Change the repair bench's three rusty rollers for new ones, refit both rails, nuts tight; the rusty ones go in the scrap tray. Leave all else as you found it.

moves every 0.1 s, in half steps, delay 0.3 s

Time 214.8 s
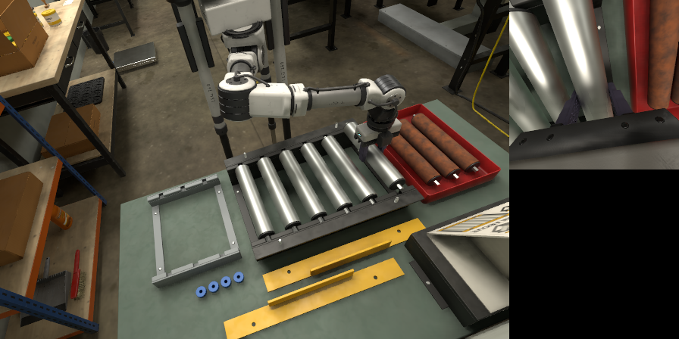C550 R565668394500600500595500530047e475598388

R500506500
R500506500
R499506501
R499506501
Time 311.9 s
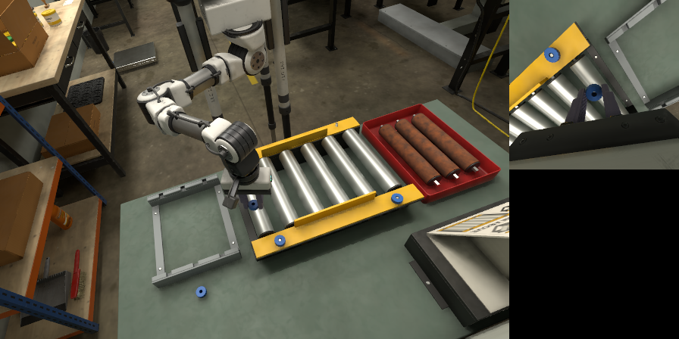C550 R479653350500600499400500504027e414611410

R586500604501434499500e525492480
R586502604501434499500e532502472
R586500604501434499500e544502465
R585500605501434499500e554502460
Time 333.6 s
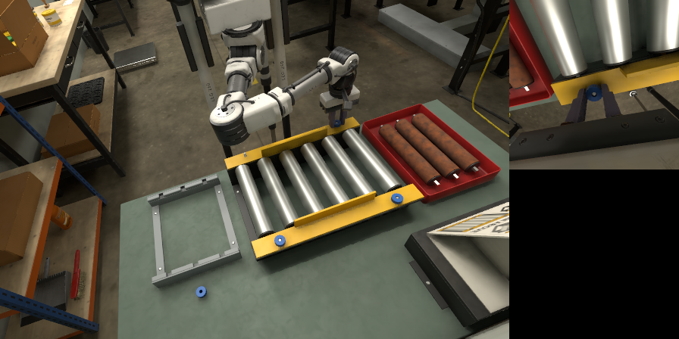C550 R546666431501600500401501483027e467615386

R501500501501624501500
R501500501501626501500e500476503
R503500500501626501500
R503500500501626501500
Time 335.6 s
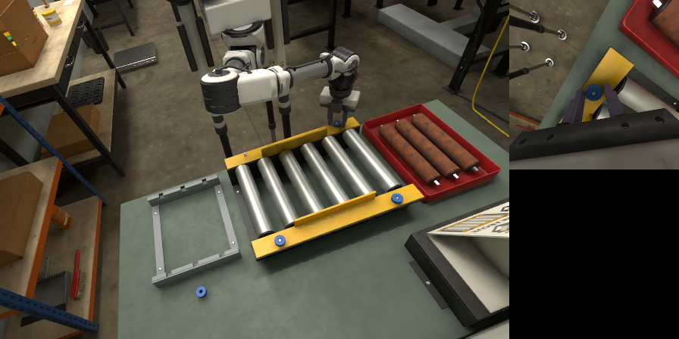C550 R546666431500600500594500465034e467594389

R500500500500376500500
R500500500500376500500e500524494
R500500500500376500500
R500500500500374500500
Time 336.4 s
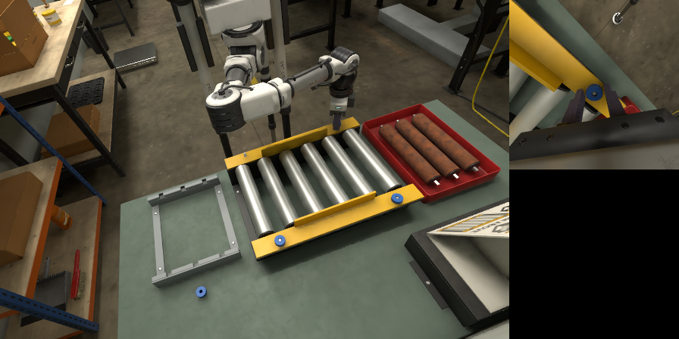C550 R546666431500600500514500599034e467606387

R500500500499374499500e501516499
R500500500500374500500
R500500500500376500500
R500500500500376500500e501516499
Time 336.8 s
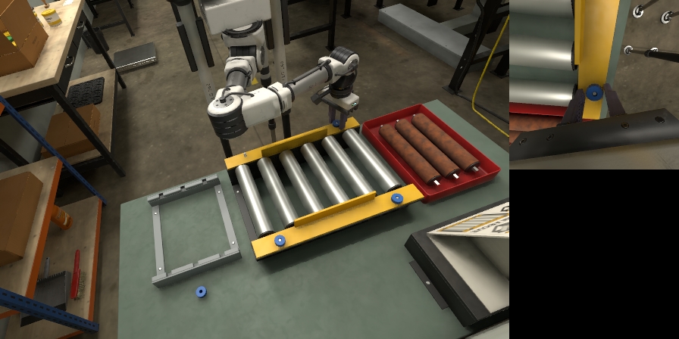C550 R546667431500600500424500565034e467611386

R500500500500374500500
R500500500500374500500e501512499
R500500500501374499500
R500500500500376497500e500518500
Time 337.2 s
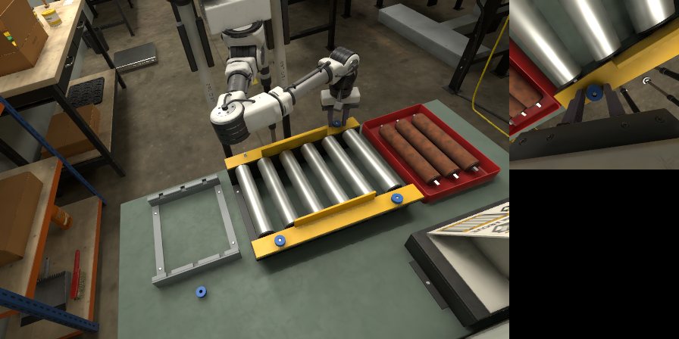C550 R546667431500600500400500492034e468614386

R500500500500376497500
R500500500500378500480e501508499
R500500500500396500500
R500500500500426500500
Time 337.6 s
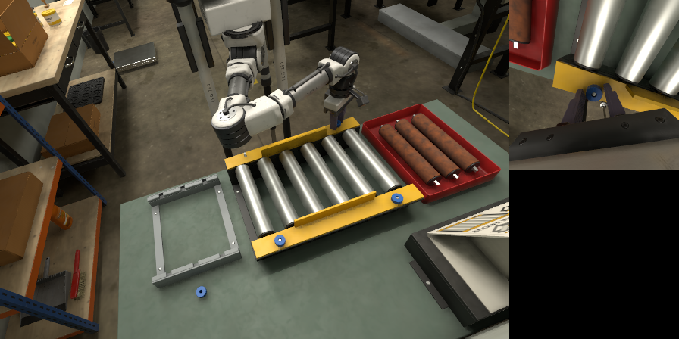C550 R546666431500600500444500417034e468618386

R500500500500498500500
R500500500500568500500e497490500
R500500500500610500500
R500500500500622500500e494482500
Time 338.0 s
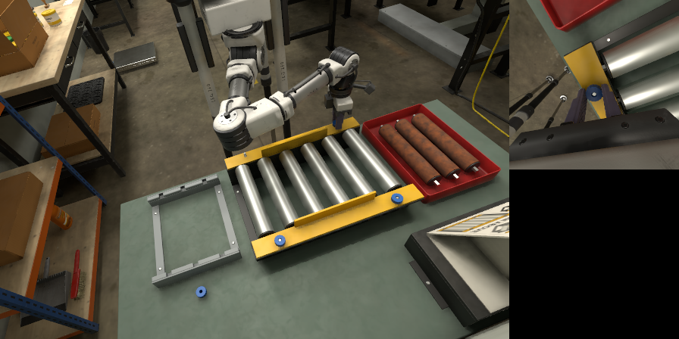C550 R546666431500600500514500401027e469620386

R500500500499624501500
R500500500500624503500
R500500500501626501500e499482501
R500500500500626500500
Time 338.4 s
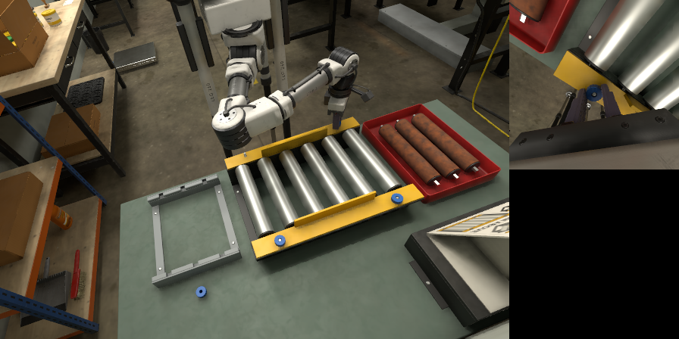C550 R546666431500600500452500412026e468618386

R500500500499626501500
R500500500499624501500e500482500
R501500501501624501500
R501500501501626501500e499476501
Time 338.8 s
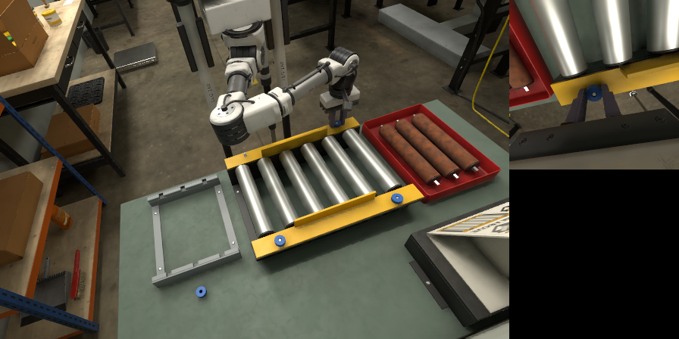C550 R546667431500600500401500483026e467615386

R501500501501626501500
R501500501501626501500e500474503
R503500500501626501500
R503500500501626501500
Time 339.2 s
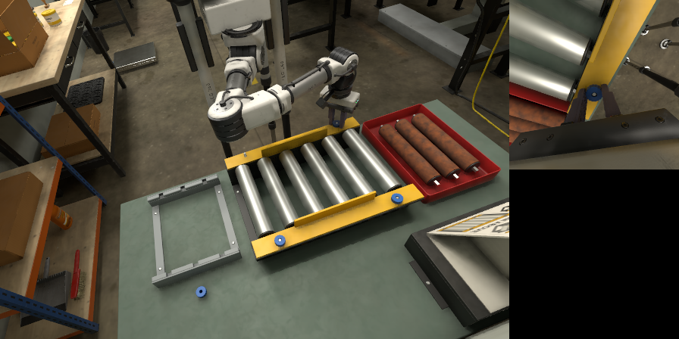C550 R546667431501600500433501574026e467610387

R503500500501626501500e500476503
R503500500501624501500
R503500500501624501500
R501500499500626500500e500474506
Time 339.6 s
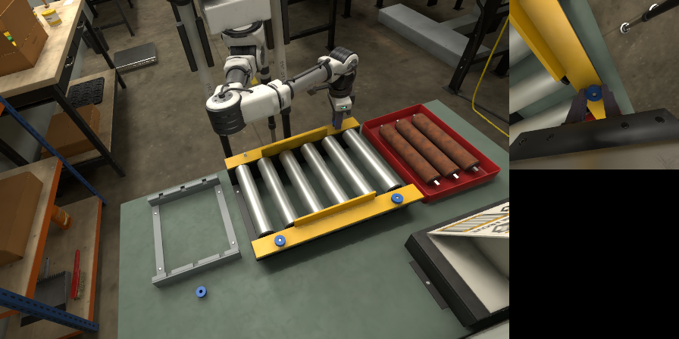C550 R546667431500600499506501600026e467606387

R501500499500626500500
R501500499500626500500e500468508
R501500499500626500500
R500500500500464500500
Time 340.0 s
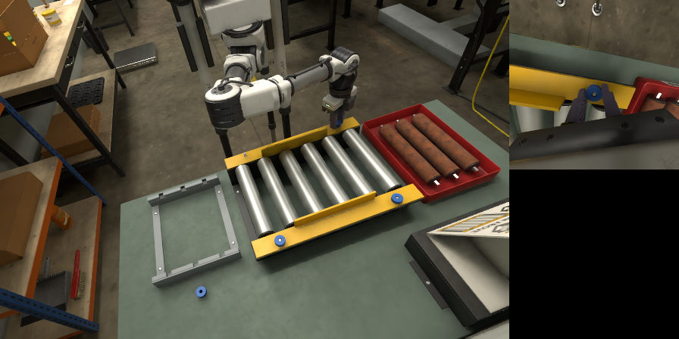C550 R546667431500600500587500549026e467600388

hold
hold
hold
hold
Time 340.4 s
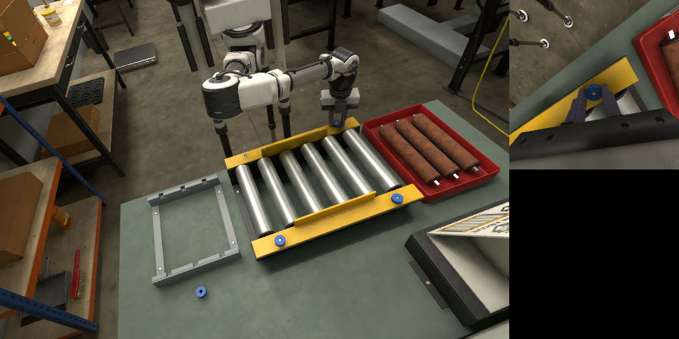C550 R546667431500600500600500503027e467598389

R500500500500516500500
R500500500500532500500
R500500500500540500500e502486504
R500500500500538500500
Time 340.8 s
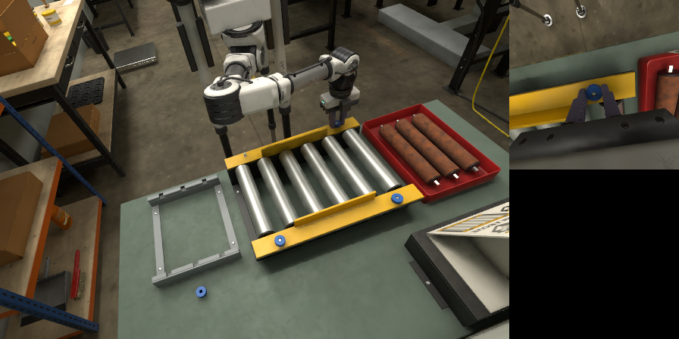C550 R546667431500600500595500533026e467600388

R500500500500526500500
hold
hold
R500500500500504500515
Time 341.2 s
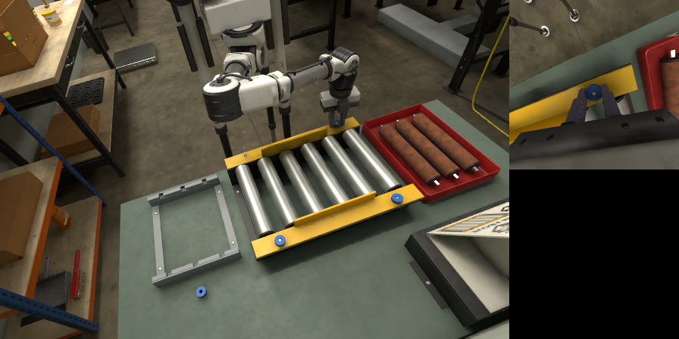C550 R546667431500600500599500511026e467598389

R500500500500504500510
hold
hold
hold
hold
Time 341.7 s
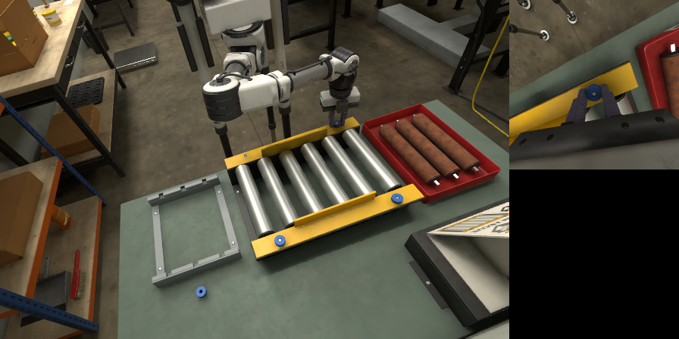C550 R546667431500600500600500507026e467598389

hold
hold
R500494500
R500464500
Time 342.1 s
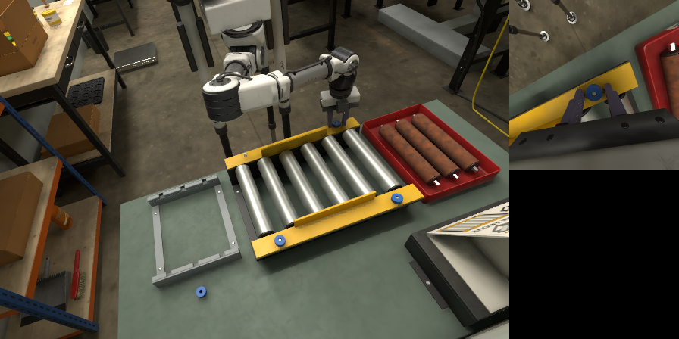C550 R546667431500600500600500506036e467598389

R497432494500498500500
R480418475500490500505
R458426452500480500500
R436454425500472500500e400510518
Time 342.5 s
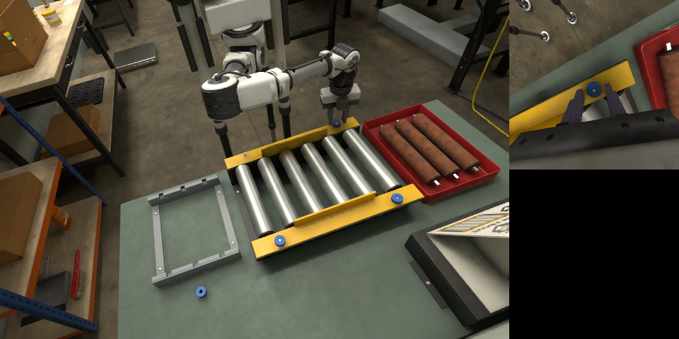C550 R546659431500600500600500506036e465595389

R421480409500466500500e386530524
R414496399500462500497e386544530
R413500397500462500500e392546535
R411502396499462501500e405540539
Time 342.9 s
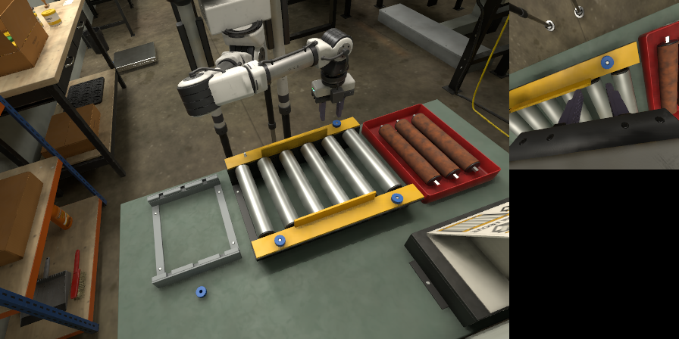C550 R536649420500600500598500521041e453595392

R411502399499462501500e418528543
R413502397499462501500e426502549
R413502397499462501500e436496547
R411500396499462501500e447514538
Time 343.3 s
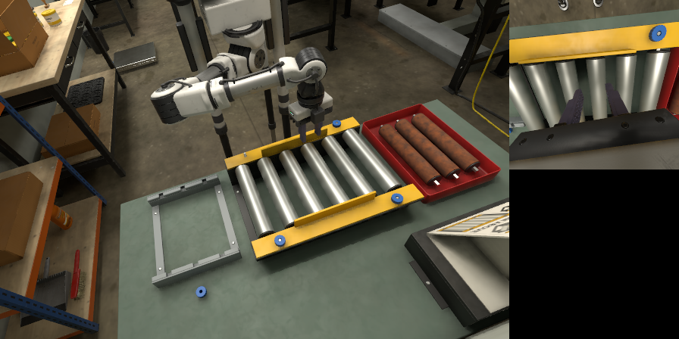C550 R517649399500600500589500546038e430604399

R411500396500462500500e460516531
R413502397500464500500e467488532
R413502397497464500500e477486525
R413500397497462500500e488498513
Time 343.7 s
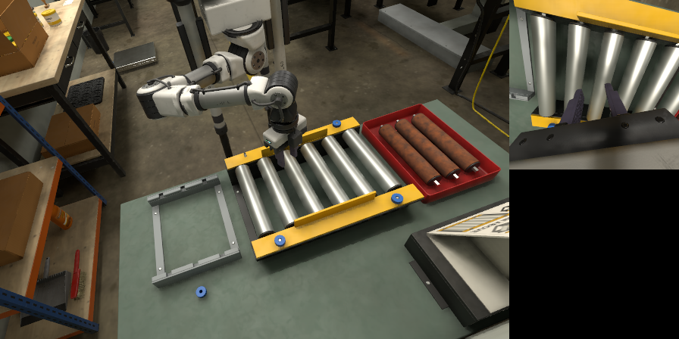C550 R497649375500600501570499571038e415607410

R411502396499462501500e494512503
R411502396499462501500e501512496
R414502396497462500500e508504491
R414502396497462500500
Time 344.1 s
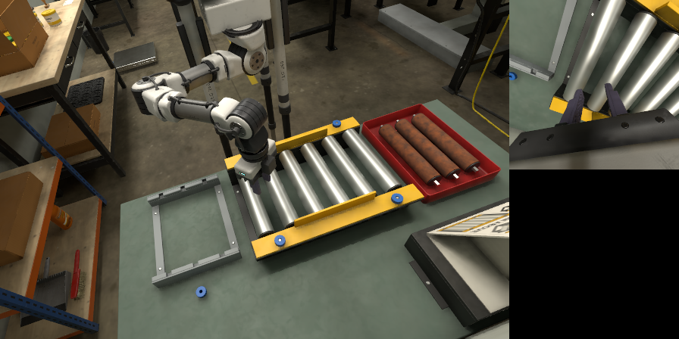C550 R480649357500600501552499586038e411605413

R411502396499464501500
R414500396499464501500
R414502396497462503500e546494464
R417512402496464502500e553494459
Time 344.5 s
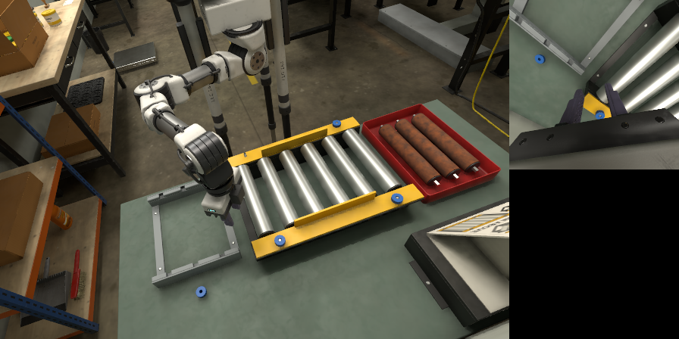C550 R462649336501600501527499596038e413607411

R421522406499466501500e570502453
R436554422499464501500e565522457
R453590442497464503500e552540466
R472610465497466503500e528556482
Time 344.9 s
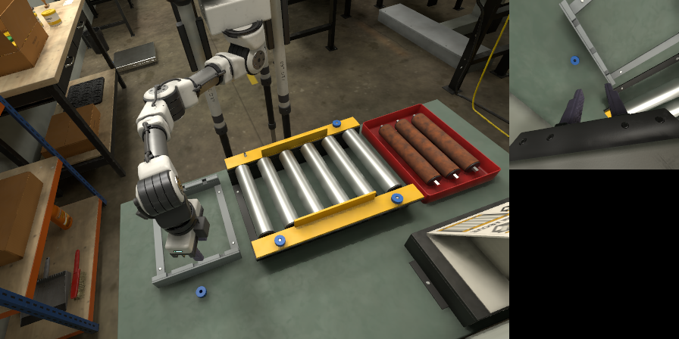C550 R442651314501600501498499600038e426607401

R491608483499470501500
R501592496499478501500
R501570499497488500500
R500542500
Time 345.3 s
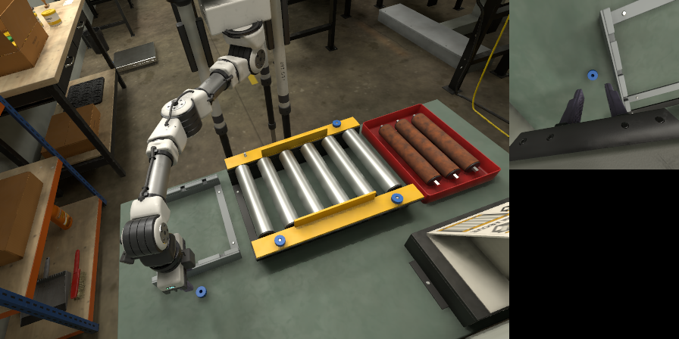C550 R435671306500600501474499597038e434617396

hold
R501502499
hold
R501502499
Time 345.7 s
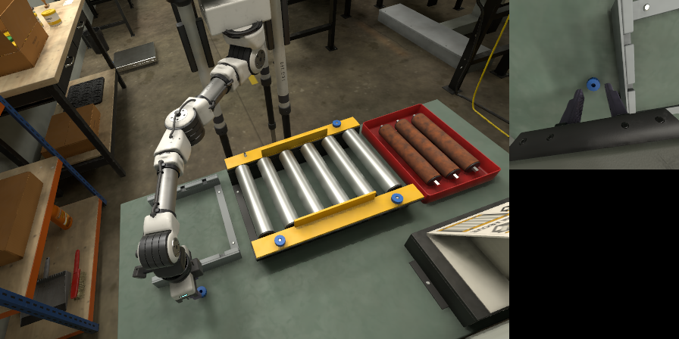C550 R435681306500600500469500595038e433623396

R503520500
R506544500
R506550500501500501500
R503538500
R500520500
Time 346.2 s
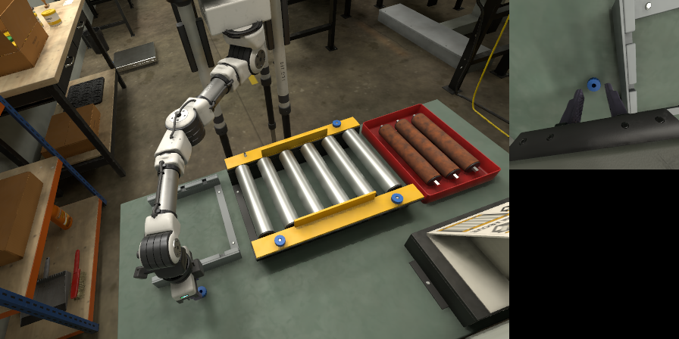C550 R435682306500600500469500595038e433623396

R499510501
R500504500
hold
hold
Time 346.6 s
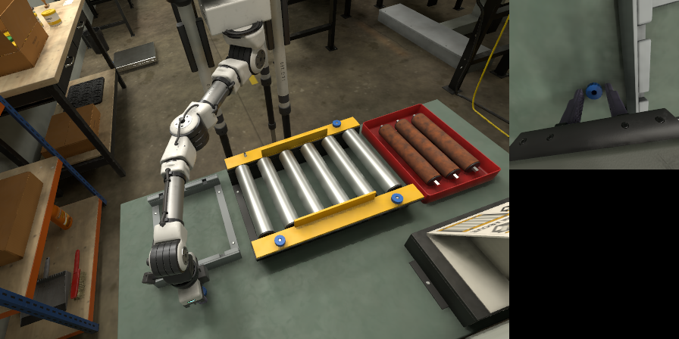C550 R436690306500600500469500595038e434627396

R500500500500500500484
hold
hold
hold
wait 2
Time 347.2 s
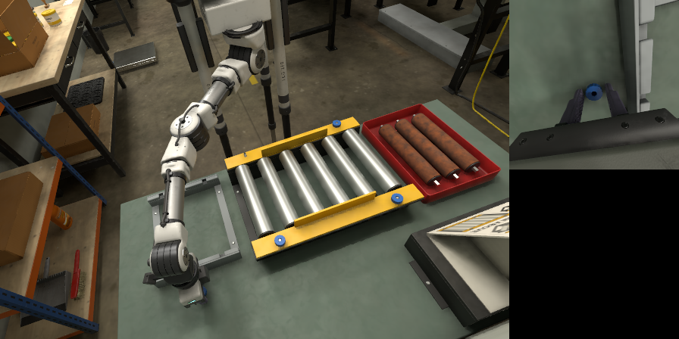C550 R436690306500600500469500595038e434628396

hold
R500500500500500500495
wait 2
R500464500
R500426500500498500500
R500390500500486500500e494440500
R500378506500470500500
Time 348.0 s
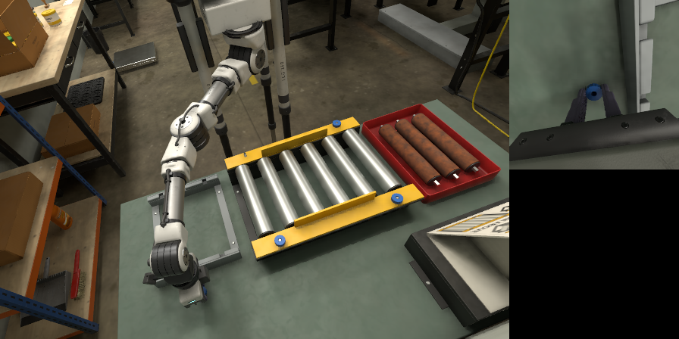C550 R436690306500600500469500595027e434628396

R506376525500452500500
R515392551501442499500
R523422577501440499500e419456559
R529458600501442499500e408464573
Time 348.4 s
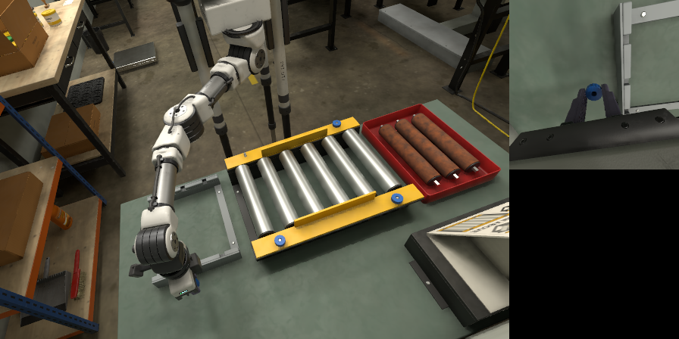C550 R436671306499600500459500591027e433617396

R534486618503440500500e410480580
R537498626503438497500e421498574
R540500629503436497500e430504577
R540500629501436499500
